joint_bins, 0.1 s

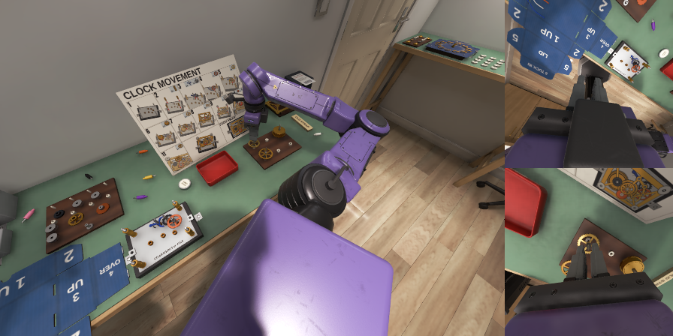R joints 110 109 82 122 44 129 -51, 333 -481 77, 0 0 -100, 32 -95 0, 14. L joints 157 36 58 99 2 -121 92, 406 156 316, 0 1 -100, 0 -100 -1, 18. Torso joints 672. Base. Head -59 54. Camera 88 -63 528, 30 -50 -81, -86 -52 0

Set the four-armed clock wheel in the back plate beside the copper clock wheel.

128 128 125 128 129 125 130 37 128 128 128 128 128 128 128 49 128 128 128 128 128 128
